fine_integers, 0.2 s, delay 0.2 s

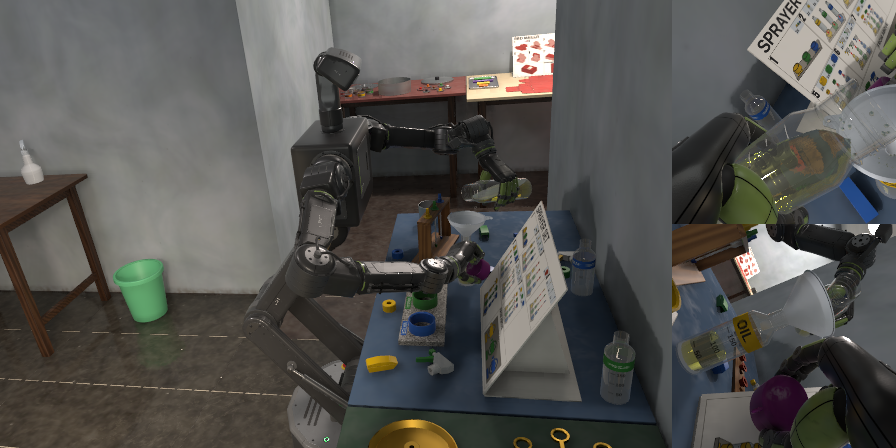R 410 -204 906, 59 44 -68, 1 84 55, 47, tips 16 16 124, 24 78 126, 7 78 125, -10 43 56, -22 42 51. L 462 -8 1002, -9 -11 -99, -75 66 0, 25, tips 15 -14 123, 23 -60 127, 6 -48 124, -12 -57 120, -27 -74 109. Base. Camera 392 -1496 1642, -23 88 -41, 97 20 -11
40988,-20414,90626,2478,24202,7165,4726,1556,1578,12407,2398,7765,12584,699,7843,12516,-993,4265,5559,-2183,4194,5091,46165,-753,100212,12405,-27423,914,2467,1471,-1408,12261,2312,-5988,12662,572,-4763,12392,-1195,-5674,12034,-2687,-7371,10936,0,0,0

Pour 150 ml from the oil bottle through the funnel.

40940,-20375,90580,2474,24227,7172,3270,1999,5783,10994,2142,5567,12132,577,5661,11820,-1041,4216,5572,-2143,4195,5085,46189,-737,100308,12425,-27468,879,933,1878,-5352,11352,1858,-3046,11421,535,-3984,12004,-1176,-5513,11947,-2696,-7253,10943,7,-1,-1
